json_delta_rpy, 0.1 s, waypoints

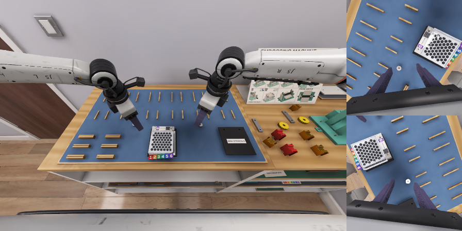R 468 -124 958, 12 8 -99, 84 -54 6, 67. L 469 173 934, 16 -4 -99, -81 -58 -11, 85. Base. Head 0 50. Camera 147 0 1354, 64 0 -77, 0 -100 0

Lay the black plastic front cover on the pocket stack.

{"right": {"position": {"x": 10.3, "y": -16.2, "z": 6.1}, "rotation": {"roll": 1.1, "pitch": -0.9, "yaw": -5.0}}, "left": {"position": {"x": -12.0, "y": -5.5, "z": 1.6}, "rotation": {"roll": 0.9, "pitch": 1.2, "yaw": -4.7}}, "base": {"forward": 0.4, "left": 0.0, "turn_left": 0.0}, "head": {"pan": 0.1, "tilt": -0.1}}
